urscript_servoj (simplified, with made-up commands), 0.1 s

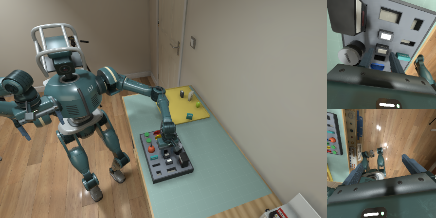R joints 158 40 -120 94 -41 106 -133, 355 -218 455, 0 0 -100, 0 -100 0, 110. L joints 76 38 -76 74 -102 92 10, 559 247 81, 0 0 -100, -42 -91 0, 46. Torso joints 384. Base. Camera 1002 -220 984, -54 52 -66, 68 73 2
right: servoj([2.7559, 0.7066, -2.0958, 1.6432, -0.7117, 1.8545, -2.3192])
right: rq_move(0)
left: servoj([1.3341, 0.6569, -1.3334, 1.2902, -1.7727, 1.6019, 0.1705])
left: rq_move(148)
set_torso([0.384])
set_base([0.000, 0.000, 0.0000])

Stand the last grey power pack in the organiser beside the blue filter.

right: servoj([2.7561, 0.7054, -2.0953, 1.6430, -0.7110, 1.8545, -2.3184])
left: servoj([1.3828, 0.7485, -1.3023, 1.3873, -1.7287, 1.6790, 0.1754])
set_base([0.000, 0.000, 0.0002])
